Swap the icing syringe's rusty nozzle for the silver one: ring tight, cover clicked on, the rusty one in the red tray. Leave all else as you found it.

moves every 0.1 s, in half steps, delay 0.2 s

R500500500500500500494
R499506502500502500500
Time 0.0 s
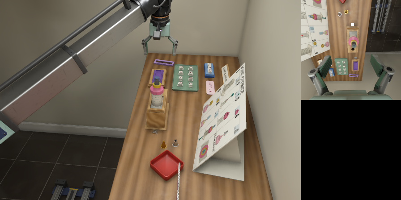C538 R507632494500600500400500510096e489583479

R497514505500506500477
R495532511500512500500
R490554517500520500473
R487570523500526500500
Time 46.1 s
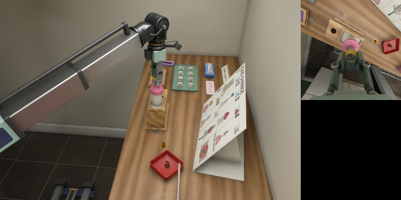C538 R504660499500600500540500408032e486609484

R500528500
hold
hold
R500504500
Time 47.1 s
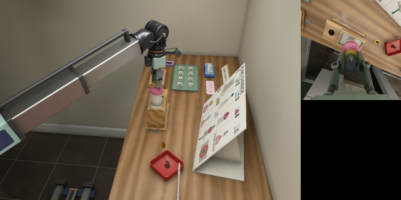C538 R504668499500600500534500406032e486616484

R500504500500644500500
R500504500500650500500
R500504500500652500500
R500504500500652500500
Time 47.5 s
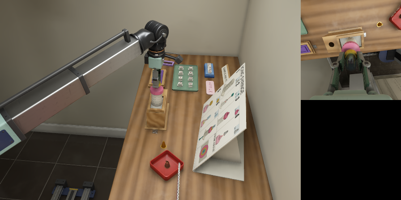C538 R504668499500600500468500405032e486616484

R500504500500654500500
R500504500500654500500
R500504500500654500500
R500504500500654500500
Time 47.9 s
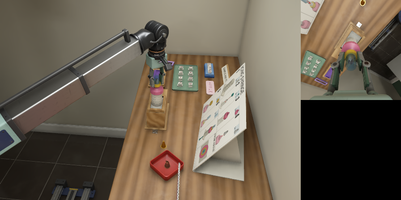C538 R504668500500600500409500459032e486616484

R500504500500654500500
R500504500500654500500
R500504500500654500500
R500504500500654500500
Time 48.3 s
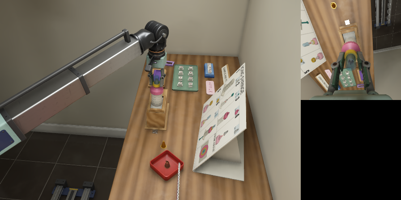C538 R504668500500600500405500530032e486616484

R500504500500654500500
R500504500500654500500
R500504500500654500500
R500504500500650500500
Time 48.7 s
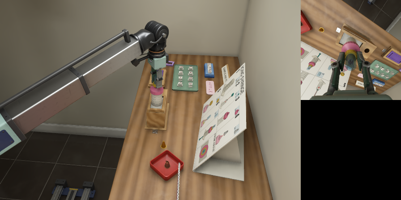C538 R504668499500600500468500595032e486616484

R500504500500638500500
R500504500500618500500
R500504500500582500500
hold
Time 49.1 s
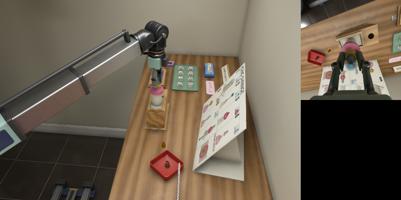C538 R504668499500600500545500589032e486616484

hold
hold
hold
hold
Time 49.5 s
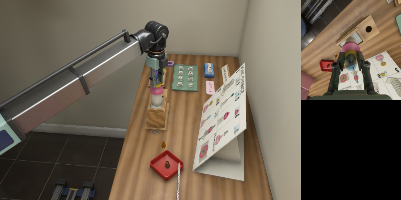C538 R504668499500600500567500574032e486616483

R500504500499500502511
hold
hold
R500500500500500500500
R500498500500486500500
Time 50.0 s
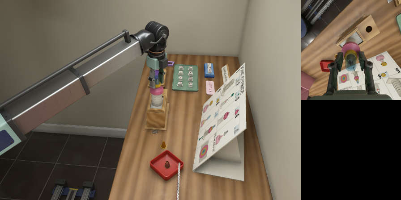C538 R504669500500600500567500574043e486616484

R500500500500460500500
R500500500500426500500
R500500500500394500500
R500500500500372500500
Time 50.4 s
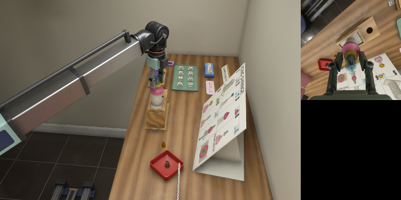C538 R504669499500600500559500581043e486616484

R500500500500360500500
R500500500500354500500
R500500500500354500500
R500500500500352500500
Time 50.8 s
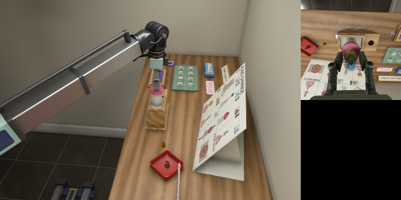C538 R504669499500600500495500600043e486616484

R500500500500354500500
R500500500500352500500
R500498500500352500500
R500498500500352500500
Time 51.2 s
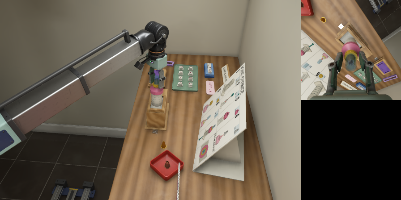C538 R504669499500600500425500566043e486616484

R500500500500354500500
R500500500500354500500
R500500500500354500500
R500500500500352500500
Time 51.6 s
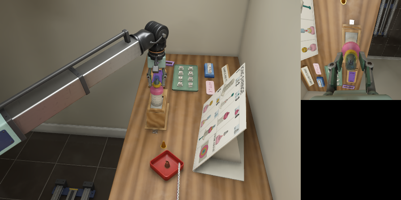C538 R504669499500600500400500491043e486616484

R500500500500352500500
R500500500500362500500
R500500500500380500500
R500500500500410500500
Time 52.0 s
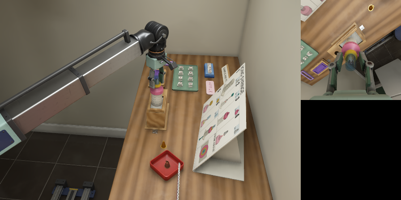C538 R504669499500600500430500429043e486616483

R500500500500446500500
hold
hold
R500500500500498500460
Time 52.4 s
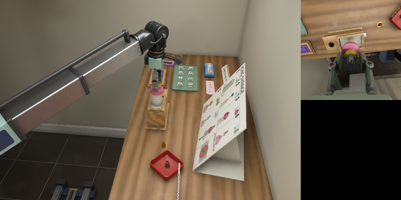C538 R504669499500600500478500402043e486616483

R500500500500500500460
R500500500500500500460
R500500500500500500467
hold
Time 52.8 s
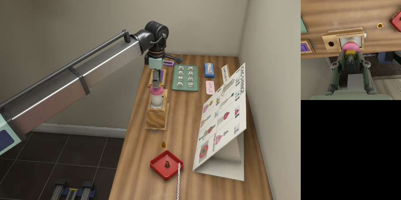C538 R504669499500600500482500402032e486616483

hold
R500500500500518500500
R500500500500546500500
R500500500500584500500
R500500500500614500500
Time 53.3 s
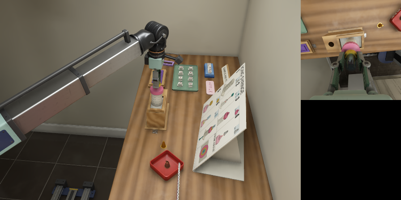C538 R504669499500600500478500403032e486616483

R500500500500636500500
R500500500500646500500
R500500500500650500500
R500500500500652500500
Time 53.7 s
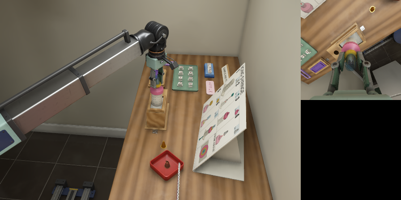C538 R504669499500600500426500432032e486616483

R500500500500652500500
R500500500500654500500
R500500500500652500500
R500500500500652500500
